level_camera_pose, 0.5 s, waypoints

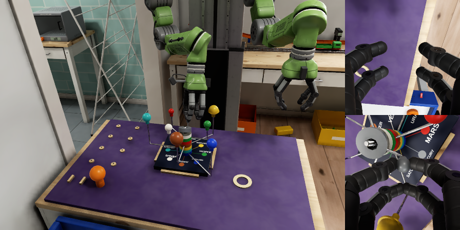R 44 491 791, -9 94 -34, -21 31 93, 10, tips 19 -12 145, 18 14 145, -18 5 142, -18 -4 142. L 350 424 733, 0 100 0, 99 0 -15, 38, tips 19 27 146, 18 -27 146, -18 -27 146, -18 27 146. Base. Camera 1408, -3 52 85, 100 6 0
R511623448491594466479531593010t500500500i500500500m500500500r500500500 L588606433500600500599500485038t500500500i500500500m500500500r500500500 B500500500

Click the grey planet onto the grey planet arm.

R510619447498600491481508598013t501498500i500501501m500501500r500499500 L587606433500600500599500485038t500499500m500501500r500499500
